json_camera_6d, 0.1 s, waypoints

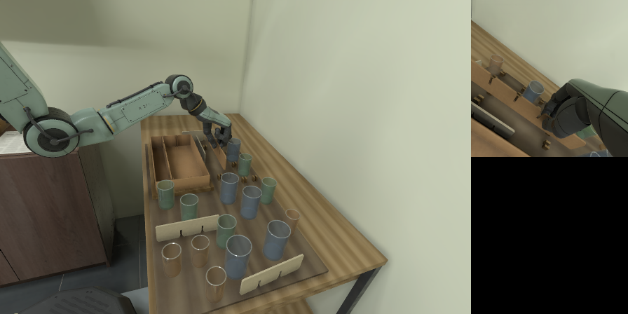R -71 -51 873, -3 84 54, 93 -17 31, 0, tips 20 47 148, 31 65 150, 9 65 150, -13 52 68. Base. Camera 1331, 10 -86 -50
{"arm": {"position": [-0.071, -0.051, 0.873], "rotation": [-0.354, -0.510, 0.784, 0.935, -0.166, 0.314], "gripper": 0.000, "thumb": [0.020, 0.047, 0.148], "index": [0.031, 0.065, 0.150], "middle": [0.009, 0.065, 0.150], "ring": [-0.013, 0.052, 0.068]}, "base": [0.000, 0.000, 0.000]}

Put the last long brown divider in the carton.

{"arm": {"position": [-0.078, -0.057, 0.867], "rotation": [-0.354, -0.497, 0.792, 0.935, -0.166, 0.314], "gripper": 0.001, "thumb": [0.021, 0.062, 0.143], "index": [0.029, 0.059, 0.147], "middle": [0.008, 0.057, 0.146], "ring": [-0.013, 0.052, 0.068]}, "base": [0.000, 0.000, 0.000]}
